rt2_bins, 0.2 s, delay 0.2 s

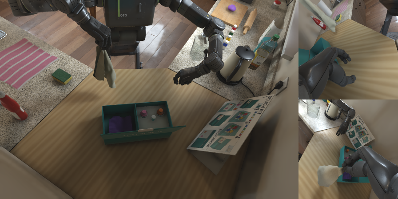R 402 -183 378, 0 0 -100, 38 92 0, 0, tips 16 43 125, 27 49 125, 8 52 127, -10 43 56, -22 42 51. L 459 237 123, 0 0 -100, 25 97 0, 46, tips 15 -16 124, 24 -77 125, 6 -77 125, -10 -40 66, -21 -39 60. Base. Camera 1045 -199 988, -49 22 -85, 22 97 12

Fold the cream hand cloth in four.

0 129 141 128 129 128 131 255 128 128 128 128 128 128 128 128 128 128 128 128 128 128 128 128 129 128 128 128 128 134 128 128 128 128 128 128 128 128 128 128 128 128 128 128 128 128 128 128
